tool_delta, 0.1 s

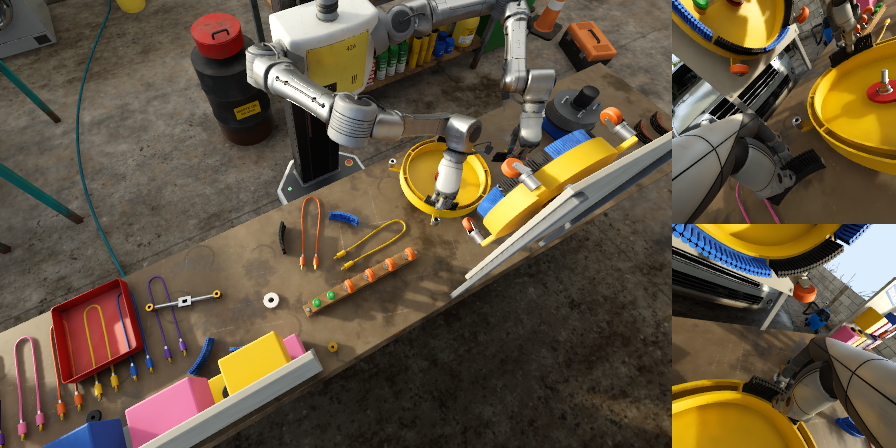R 337 905 523, 0 100 -2, -30 -2 -95, 5, tips 17 39 134, 26 60 136, 6 60 135, -11 47 60. L 603 906 717, 0 100 0, -3 0 100, 5, tips 17 -40 134, 25 -61 135, 6 -60 135, -11 -47 60. Base. Camera 1024, 0 90 44, 100 0 0

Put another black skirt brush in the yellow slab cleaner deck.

R500500500500500500495t500520492i497489496m500492495r500499500 L509498472501500470495t500482494i498508496m500509496r500500500 B500500500
